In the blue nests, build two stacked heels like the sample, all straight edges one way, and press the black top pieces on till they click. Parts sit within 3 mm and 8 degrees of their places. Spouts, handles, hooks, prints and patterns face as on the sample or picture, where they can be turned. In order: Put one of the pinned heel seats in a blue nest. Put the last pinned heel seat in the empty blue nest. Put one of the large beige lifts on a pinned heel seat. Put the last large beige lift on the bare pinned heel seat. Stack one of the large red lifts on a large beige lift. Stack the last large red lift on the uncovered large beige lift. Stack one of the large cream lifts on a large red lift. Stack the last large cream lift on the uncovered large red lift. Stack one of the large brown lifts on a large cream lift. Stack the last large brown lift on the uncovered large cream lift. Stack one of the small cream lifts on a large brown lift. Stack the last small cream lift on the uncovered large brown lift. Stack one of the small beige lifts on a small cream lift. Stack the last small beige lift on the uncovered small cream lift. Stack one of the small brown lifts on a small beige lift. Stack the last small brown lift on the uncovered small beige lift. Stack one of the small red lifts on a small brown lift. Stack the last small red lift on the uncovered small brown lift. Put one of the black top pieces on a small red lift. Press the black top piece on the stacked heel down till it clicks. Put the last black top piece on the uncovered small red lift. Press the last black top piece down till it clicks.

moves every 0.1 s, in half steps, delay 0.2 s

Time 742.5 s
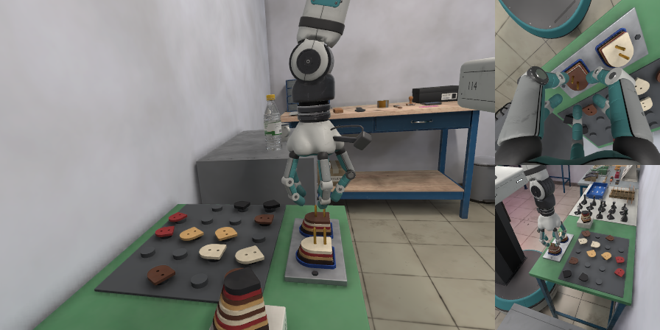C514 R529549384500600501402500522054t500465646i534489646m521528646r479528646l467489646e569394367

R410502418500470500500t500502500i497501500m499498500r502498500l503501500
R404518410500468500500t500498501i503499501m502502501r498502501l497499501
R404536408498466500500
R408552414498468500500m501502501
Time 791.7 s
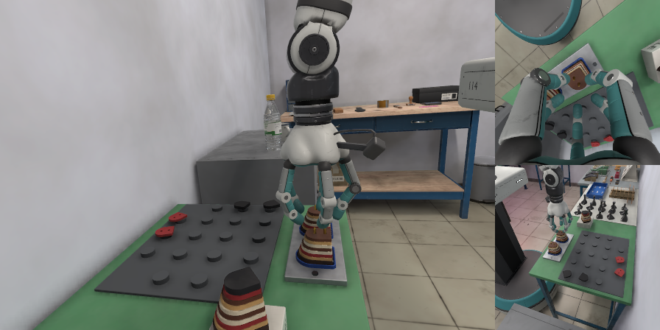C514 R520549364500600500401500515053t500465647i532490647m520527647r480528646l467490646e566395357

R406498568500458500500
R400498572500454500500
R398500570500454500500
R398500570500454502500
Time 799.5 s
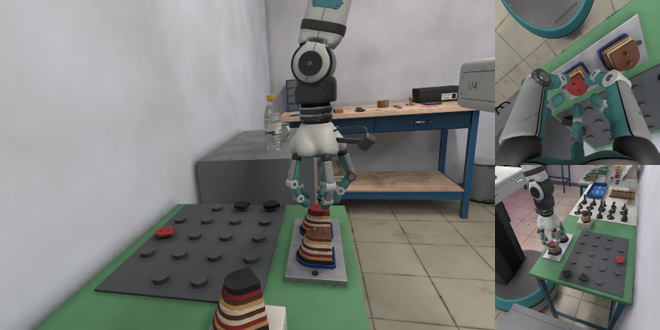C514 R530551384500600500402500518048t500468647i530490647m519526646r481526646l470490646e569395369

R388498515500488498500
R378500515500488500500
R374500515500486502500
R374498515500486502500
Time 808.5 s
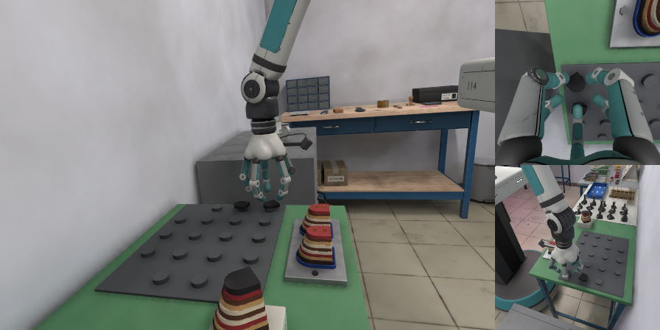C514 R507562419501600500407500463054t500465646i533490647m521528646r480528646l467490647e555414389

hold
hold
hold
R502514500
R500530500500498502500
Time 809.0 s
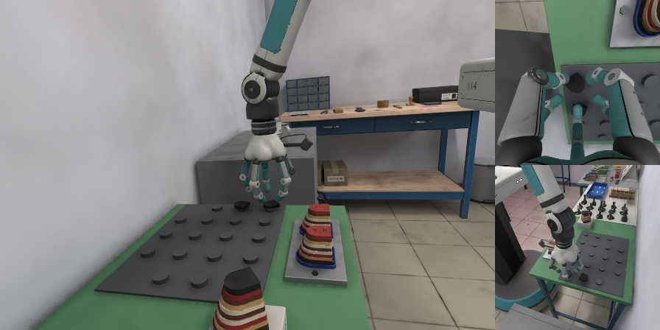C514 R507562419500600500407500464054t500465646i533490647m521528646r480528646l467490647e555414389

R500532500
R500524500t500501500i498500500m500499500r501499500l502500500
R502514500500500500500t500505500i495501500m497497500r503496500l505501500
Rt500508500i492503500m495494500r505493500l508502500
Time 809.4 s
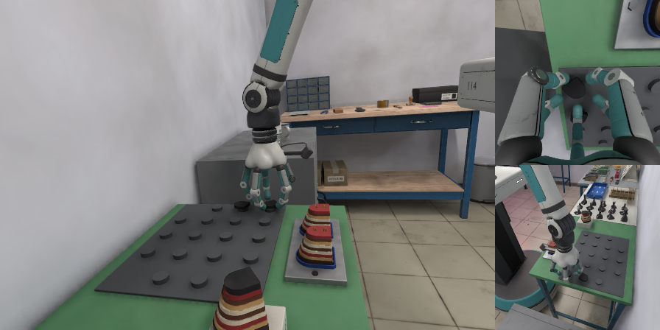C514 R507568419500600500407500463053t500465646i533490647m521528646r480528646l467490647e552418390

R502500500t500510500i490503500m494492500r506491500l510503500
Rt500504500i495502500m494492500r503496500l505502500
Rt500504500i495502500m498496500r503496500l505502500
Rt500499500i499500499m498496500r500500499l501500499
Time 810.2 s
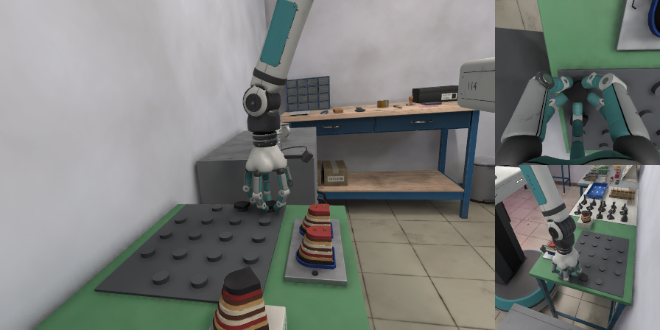C514 R507569419500600500407500463033t500475646i523493646m514519646r486520646l476493646e552419391

R502494500
R502478500
R504456496500502500500i487503494l513503494
R512424484500510500500
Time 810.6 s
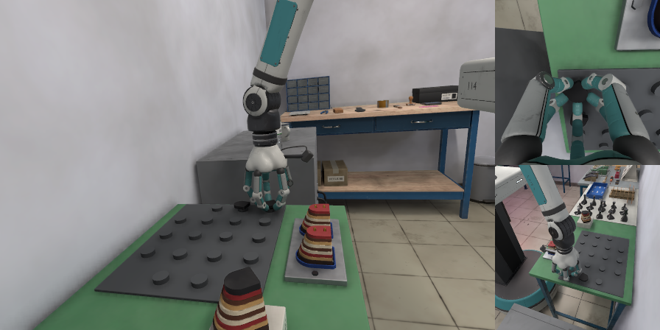C514 R507567419500600500407500463032t500475646i523493646m514519646r486519646l477493646e553418390

R527406463500518500500
R546418433500534500500
R566448406500546500500
R574476394500554500500
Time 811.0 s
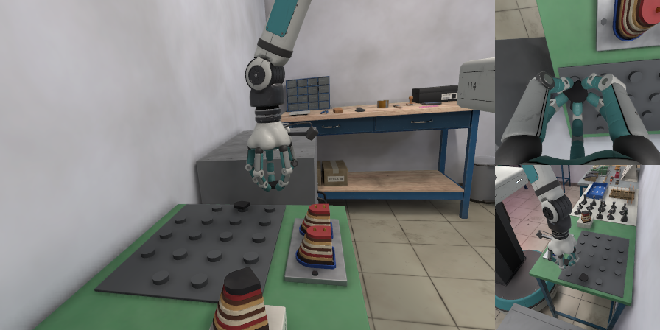C514 R513551411500600500403500477032t500475646i523493646m514519646r486519646l477493646e562404382

R574494394498554500500
R564512410498546498500
R548524433498534498500
R527526463498520500500t500509496i487502494m493492495r507490495l514502494
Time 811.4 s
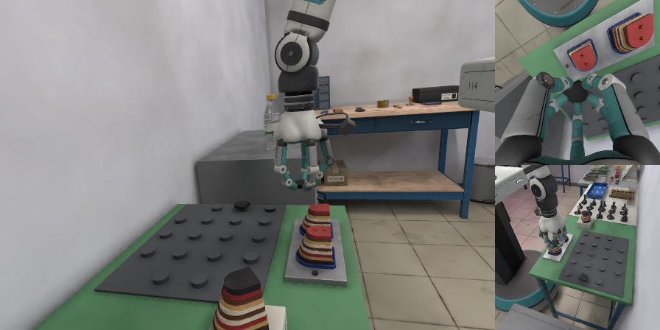C514 R527549389500600501401500514032t500475646i523493646m514519646r486519646l477493646e569395371

R512522486
R504514498
hold
hold
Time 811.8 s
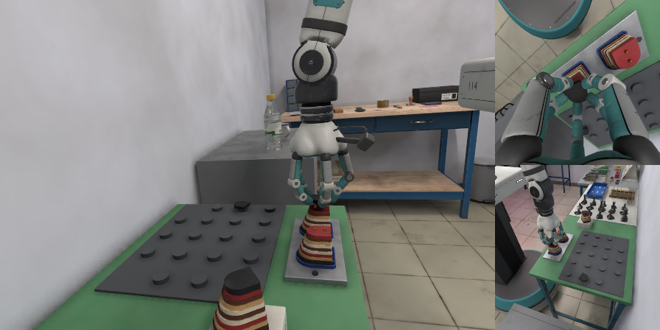C514 R531554384500600500403500523032t500475646i523493646m514519646r486519646l477492647e566397370

hold
Rt500513493i481504490m490488492r510486492l519504490
R502502502500496500500t500515492i480504489m488486490r511484490l521505488
R502506502i479504489
R502508502500498500500l521504488
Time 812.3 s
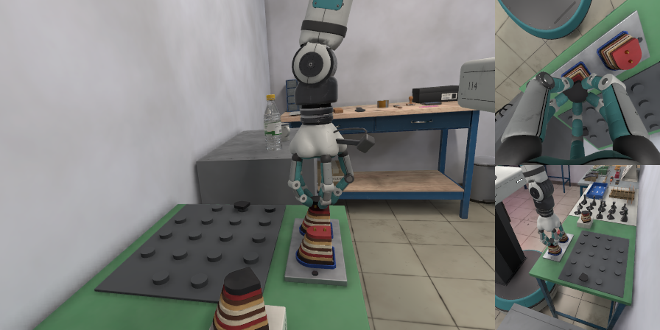C514 R531554384500600500402500521031t500476646i522493646m513519645r486519646l477493646e566397370

R502508500
R502508500
R502508500
R502508500
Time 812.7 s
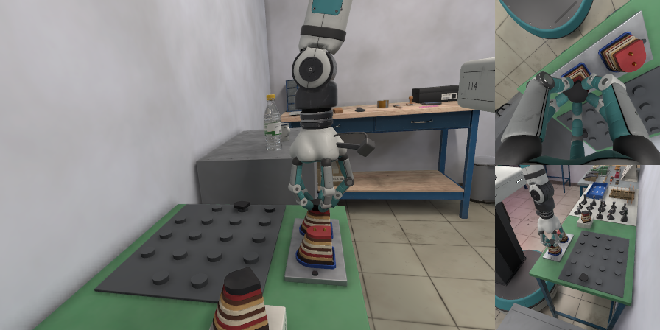C514 R531556384500600500402500520031t500476646i522493646m513519645r486519646l477493646e564398371

R502508500
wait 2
R502508502t500522488i471506482m484479484r517478484l529506482
R504510502t500525485i467507477m481475480r520474479l534508477
R504514500t500526484i466507476m481475479
R504520500i466507477
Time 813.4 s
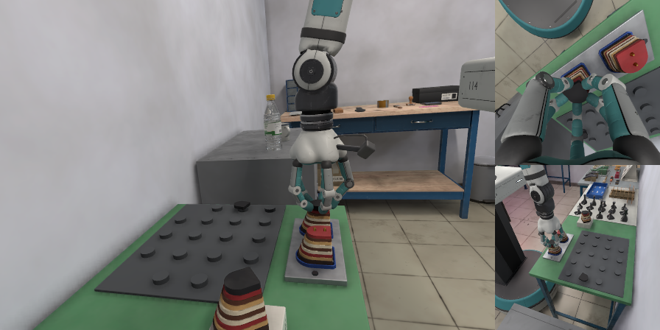C514 R531557384500600500402500520030t500476646i522494646m513518645r486518645l478493645e564399371

R504522500t500525485i467510476m481474478r520473477l533510477
R504526500
R504526500
hold
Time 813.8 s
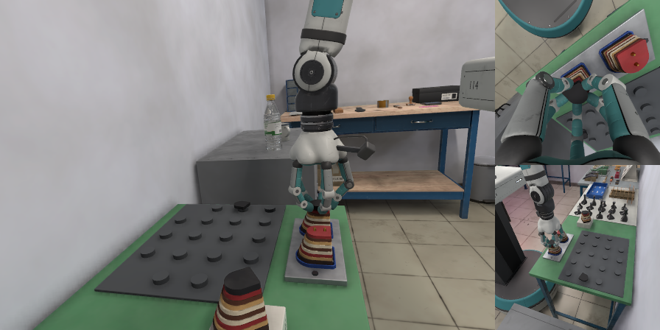C514 R530557384499600500402499520029t500476646i522494645m513517644r487517644l478494645e563399371

hold
R504512500
R504502500t500519490i474507484m485480486r515480485l526508484
R504500500t500507497i490502496m494493496r506492496l510503496
Rt500499500i500499500m500499500r501499500l500499500
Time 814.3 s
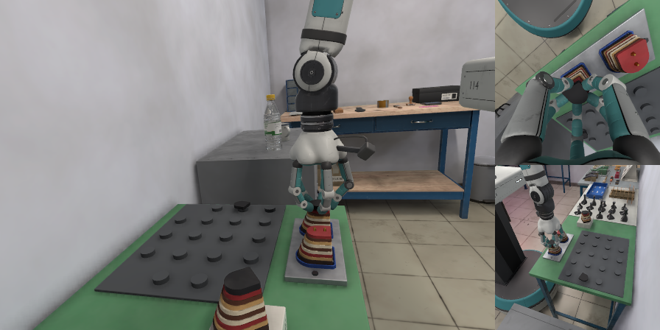C514 R531557384500600500402500520030t500476646i522494645m514518644r486518645l478494645e564399371

Rm500500499r501499499
Ri500500499r501499498l500500499
Rt500500499i500500499m500500499r500499498l500500499
Rt500497500i502500500m501501500r499501499l498500500
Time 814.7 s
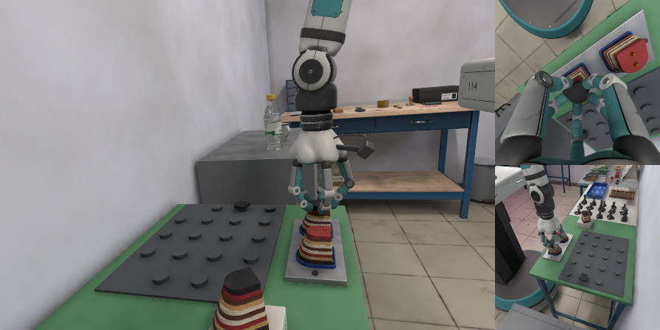C514 R531557384500600500402500520034t500474646i524493646m515519645r485519645l476493646e564399371

Rt500497500i502499500m501502500l498499500
Ri502499500l498499500
Rt500500499i501500500m500501500l499500500
Rt500501500
R502498500
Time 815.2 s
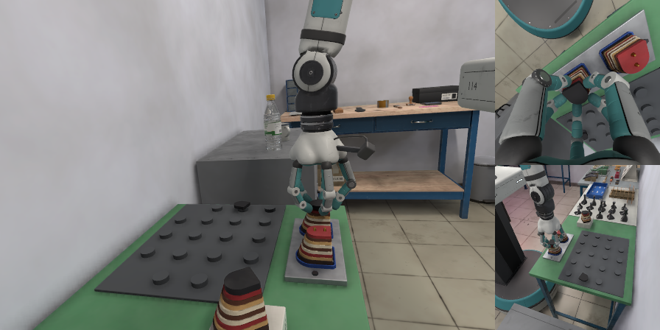C514 R531557384500600500402500520038t500471645i526493646m516521645r484520644l474492645e563399371

R502494500
R502480500
R502468500
R502476502t500499500i501499500m501500500r500501500l499499500
Rt500498500i502498500m501502501r499503501l498499500
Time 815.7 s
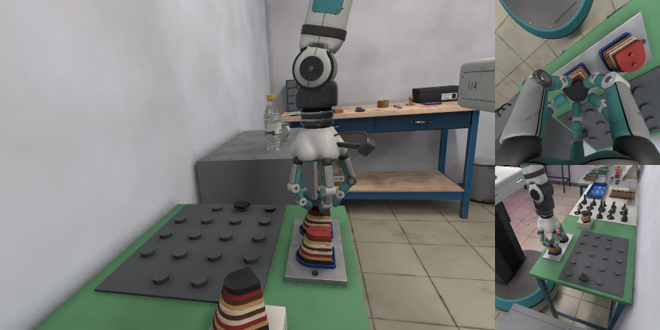C514 R531553384500600500402500520038t500472646i526493646m516521645r484521644l474492645e567396370

Rt500498501i503498501m502503502r498503502l498498501
R500498500t500500501i500499501m501502502r499502502l500499501
Rt500504501i495501501m498498501r502498501l504501501
R502498500t500508500i492502500m496494500r504495500l507502500
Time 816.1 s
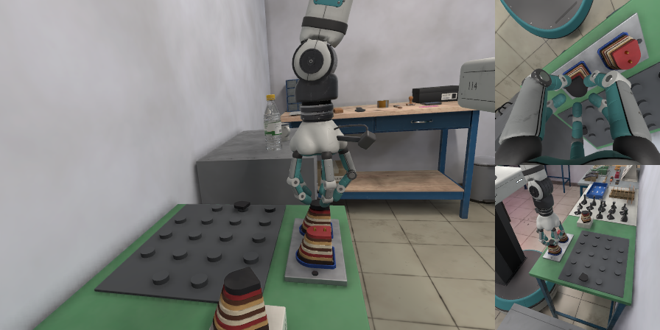C514 R531553384500600500402500520043t500470647i528491646m517523646r483523646l472491646e567396370

Rt500510500i490503500m494492500r506492500l510503500
Rt500506500i495502500m494492500r506492500l510503500
Rt500505500i495502500m497496500r503496500l505502500
Rr502498500
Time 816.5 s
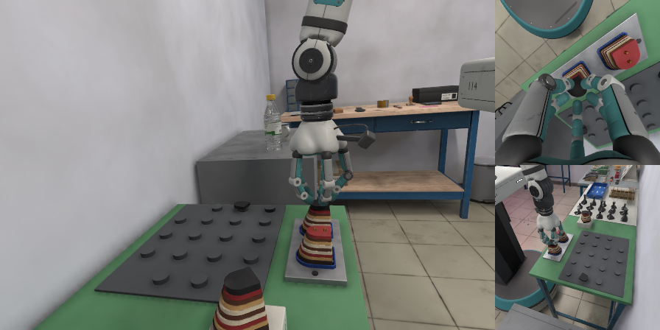C514 R531552384500600500402500520023t500480647i519494647m511515647r489516647l482494647e567396370

Rt500507496i489503495m494492495r505493495l509503495
Rt500502500i498500500m499499500r501499500l502500500
Rt500503499i495501498m497496498r503496498l504501498
Rt500508496i489504493m493491494r507491494l511503494
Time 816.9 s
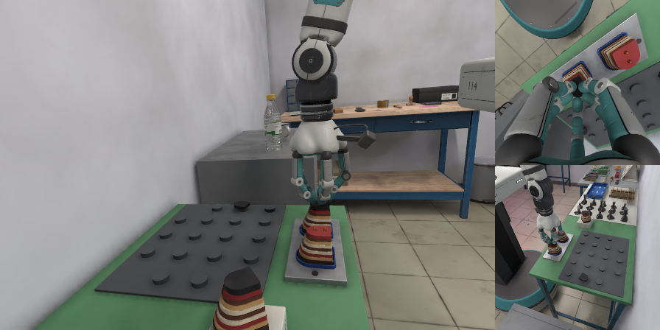C514 R531552384500600500402500520013t500485646i513495645m508511645r491512645l487496645e567396370

Rt500499501i502500501m501502501r499501501l498500501
hold
R502502500m503504503
R502506500
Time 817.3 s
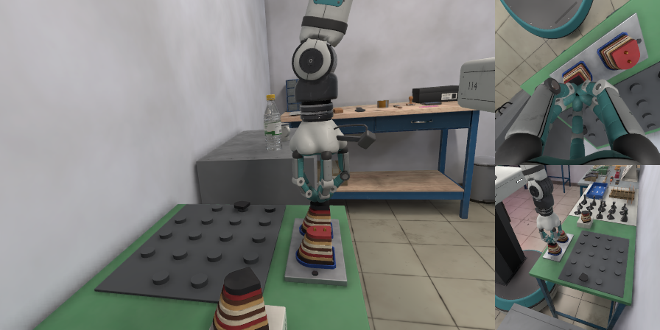C514 R531552384500600500402500520014t500485646i514496646m509512646r491512646l486496646e567396370

R502510502
R502514502
R502522500
R502528500
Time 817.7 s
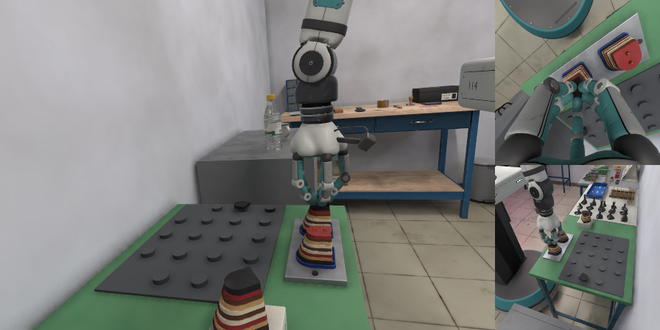C514 R531553384500600500402500520016t500484646i515495646m509513646r491513646l485496646e566396370

R502528502r500500501
R502528502i501499501l500499501
hold
Rl499499501
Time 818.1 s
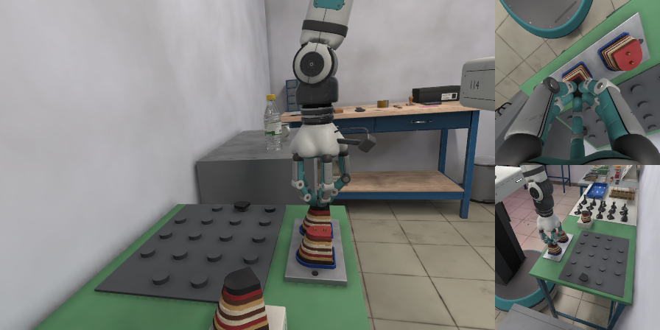C514 R531554384500600500402500520016t500484646i515495646m509513646r491513646l485495646e566397370

R502528500t500500501r500501501
hold
R502526500m500500501
R502512500
R502496502500498500500t500497501i504498501m502502501r498503501l496498501
R502494502t500493501i508497501m505506501r496507501l492497501
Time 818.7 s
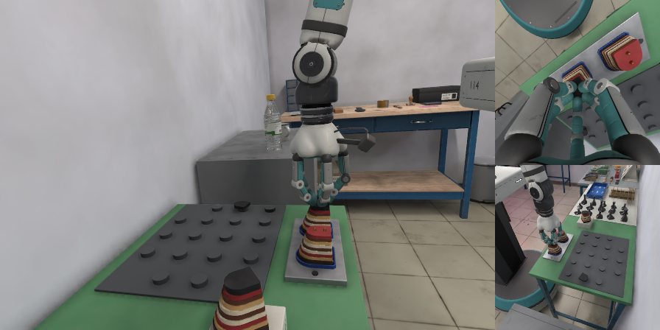C514 R531554384500600500402500520015t500484647i515495646m509513647r491513646l485495646e566397370

Rt500490500i509497500m507509500r494509500l491497500
Rt500490500i510497500m506509500r494509500l490497500
Rr495506500
Rt500496500
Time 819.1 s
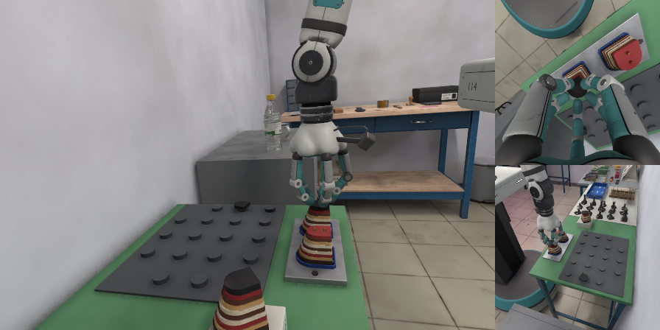C514 R531553384500600500402500520037t500473647i525492647m516521647r485522647l475492647e567396370

hold
hold
R502500500
R502508500
R502516500t500503500i498501500m499498500r501498500l502501500
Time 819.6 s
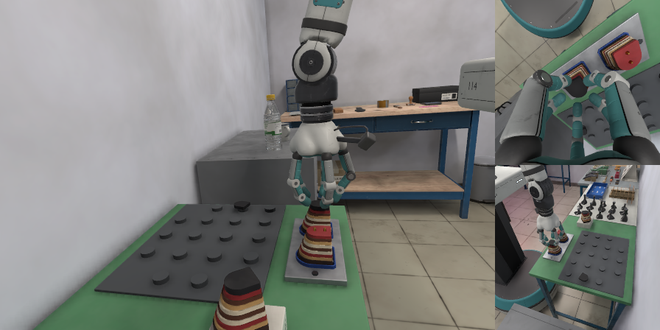C514 R531553384500600500402500520043t500471647i528491647m517523647r483524647l472491647e567396370

R502516500t500506500i494502500m497495500r503495500l505502500
R502512500t500506500l505502500
R502506502t500505500i494502500m497496500r504495500l506502500
Rt500504498i496501498m497496498r503496498l505501498
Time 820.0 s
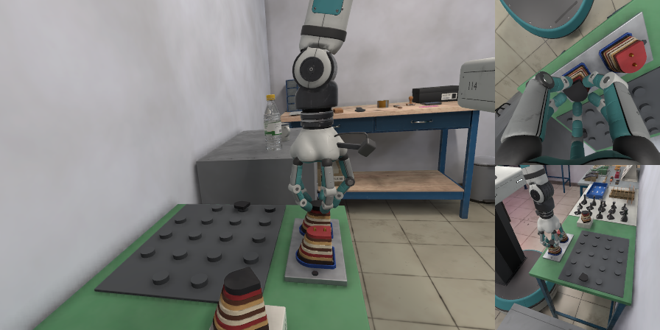C514 R531556384500600500402500520035t500475647i524492647m515520647r485521647l475492647e564398371

Rt500508495i489503494m493491494r507491494l510503494
Rt500511493i484505491m490486491r510487491l515504491
R502502500t500512494
Rm490487492
hold
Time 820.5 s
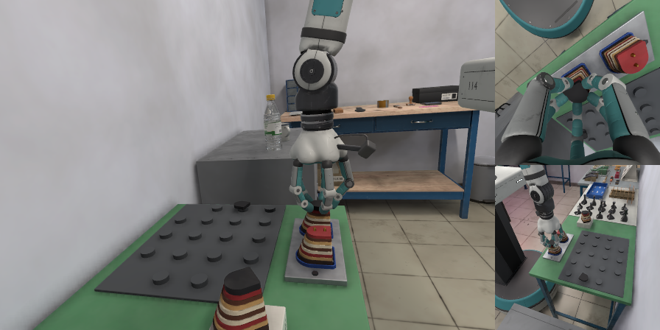C514 R531557384500600500402500520032t500476646i523493646m514519646r486519646l477493646e564398371

R502498500i485504492
R502496500
R502494500
R502492502
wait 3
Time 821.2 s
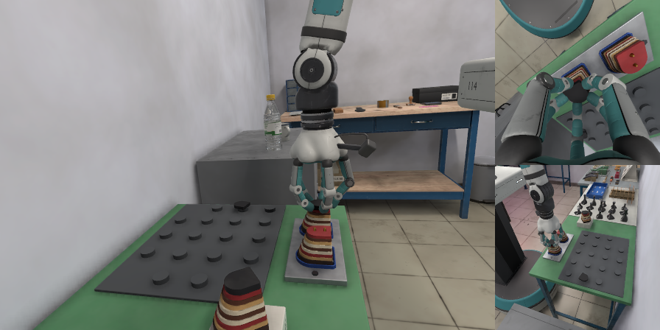C514 R531556384500600500402500520032t500476646i523493646m514519646r486519646l477493646e565398371

R500500500
R500504500t500509496i488502494m492491494r507491495l511502495
R502504500t500503498i496501498m497497498r502497498l504501498
R502502500t500499500i501500500m501500500r500501500l499500500
hold
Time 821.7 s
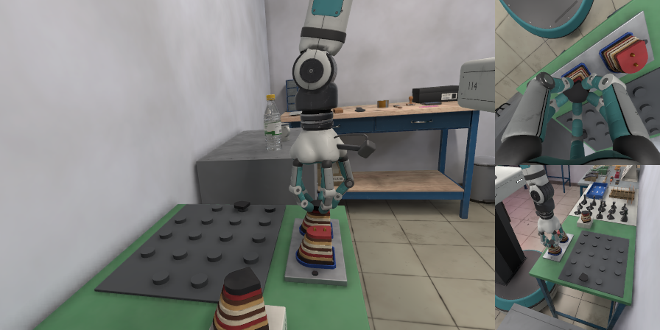C514 R531557384500600500402500520033t500475646i523493646m514519646r485519646l477493646e564398371

Rt500499500m500501500r500501500
Rt500499500i501500500m500501500l499500500
Rt500497500i503499500m502502500r498502500l497499500
Rt500496500i504499500m502503500r498503500l496499500
Rt500498500i503499500l498499500
Rt500499500i502499500m501502500l499499500
